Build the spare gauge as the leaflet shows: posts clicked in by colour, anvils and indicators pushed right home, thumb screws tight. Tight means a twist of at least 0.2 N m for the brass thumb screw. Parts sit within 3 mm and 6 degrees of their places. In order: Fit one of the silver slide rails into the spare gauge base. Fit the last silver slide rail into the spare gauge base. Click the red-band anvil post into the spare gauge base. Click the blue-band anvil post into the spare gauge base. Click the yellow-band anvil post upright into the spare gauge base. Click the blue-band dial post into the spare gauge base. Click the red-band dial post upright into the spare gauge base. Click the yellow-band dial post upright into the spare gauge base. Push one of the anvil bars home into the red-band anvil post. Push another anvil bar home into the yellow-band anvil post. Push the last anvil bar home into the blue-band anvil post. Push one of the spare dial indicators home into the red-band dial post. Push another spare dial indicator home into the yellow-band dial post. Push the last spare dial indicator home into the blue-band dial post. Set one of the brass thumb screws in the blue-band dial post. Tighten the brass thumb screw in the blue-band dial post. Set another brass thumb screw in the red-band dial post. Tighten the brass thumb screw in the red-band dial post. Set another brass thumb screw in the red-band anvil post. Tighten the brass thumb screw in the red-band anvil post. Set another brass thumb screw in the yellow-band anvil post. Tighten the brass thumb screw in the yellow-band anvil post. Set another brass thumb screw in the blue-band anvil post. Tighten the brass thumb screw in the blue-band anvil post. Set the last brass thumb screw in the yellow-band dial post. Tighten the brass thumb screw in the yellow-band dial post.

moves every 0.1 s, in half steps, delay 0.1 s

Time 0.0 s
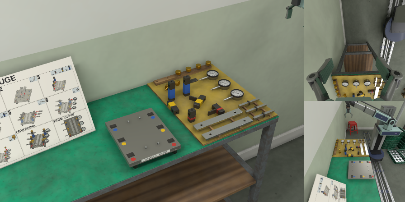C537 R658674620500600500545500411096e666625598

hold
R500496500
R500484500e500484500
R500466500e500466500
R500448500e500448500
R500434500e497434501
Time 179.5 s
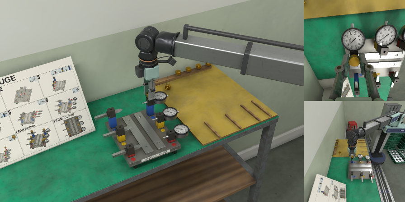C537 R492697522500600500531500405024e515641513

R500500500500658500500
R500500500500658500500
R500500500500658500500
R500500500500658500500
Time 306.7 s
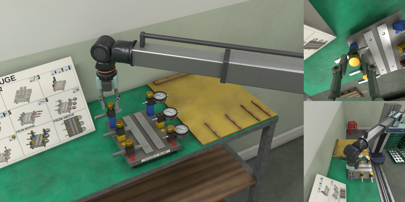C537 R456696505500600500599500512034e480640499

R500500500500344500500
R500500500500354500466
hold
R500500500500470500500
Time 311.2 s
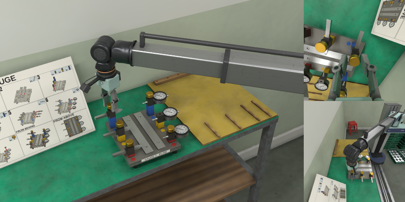C537 R456696505500600500422500563033e480640499

R500500500500338500500
R500500500500338500500
R500500500500338500500
R500500500500338500500
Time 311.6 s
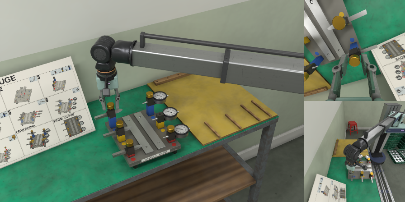C537 R456696505500600500402500479033e480640499

R500500500500338500500
R500500500500338500500
R500500500500338500500
R500500500500338500500
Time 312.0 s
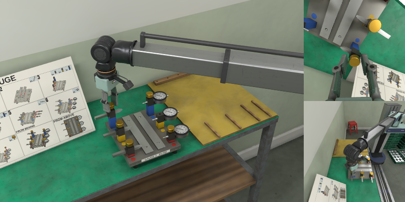C537 R456696505500600500456500410033e480640499

R500500500500338500500
R500500500500338500500
R500500500500340500500
R500500500500340500500
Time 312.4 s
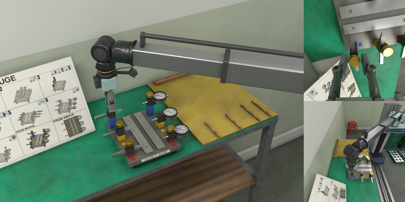C537 R456696505500600500542500409033e480640499

R500500500500338500500
R500500500500338500500
R500500500502338501500
R500500500502338501500
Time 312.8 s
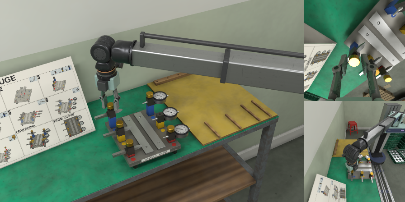C537 R456696505500600500597500476033e480640499

R500500500500338500500
R500500500500338500500
R500500500500348500467
R500500500500402500500
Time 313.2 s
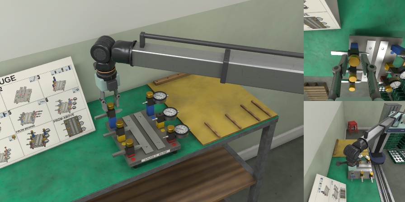C537 R456696505500600500580500560033e480640499

R500500500500468500500
R500500500500548500500
R500500500500606500500
R500500500500642500500
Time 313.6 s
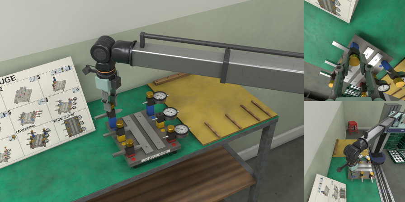C537 R456696505500600500555500584024e480640499

R500500500500656500500
R500500500500660500500
R500500500500662500500
R500500500500662500500
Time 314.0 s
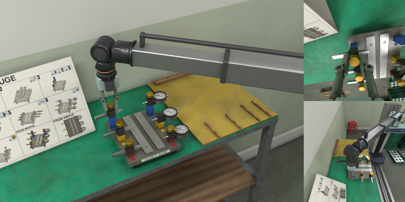C537 R456696505500600500598500518024e480640499

R500500500500662500500
R500500500500662500500
R500500500500662500500
R500500500500662500500
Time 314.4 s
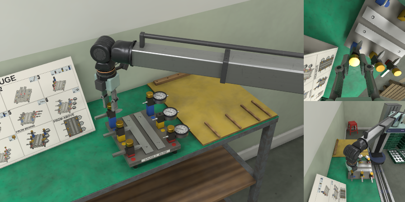C537 R456696505500600500576500435024e480640499

R500500500500662500500
R500500500500662500500
R500500500500662500500
R500500500500662500500
